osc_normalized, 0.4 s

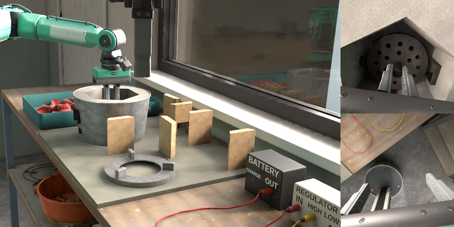R 497 -293 399, 0 0 -100, 0 -100 0, 110. L 413 516 115, 0 0 -100, -94 -35 0, 17. Base. Camera 488 -933 507, 8 96 -28, 100 -7 3

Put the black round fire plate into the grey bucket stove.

[0.000, 0.000, 0.000, 0.000, 0.000, 0.000, -1.00, -0.001, 0.001, -0.061, 0.008, -0.015, 0.000, 1.00, 0.000, 0.000, 0.000]
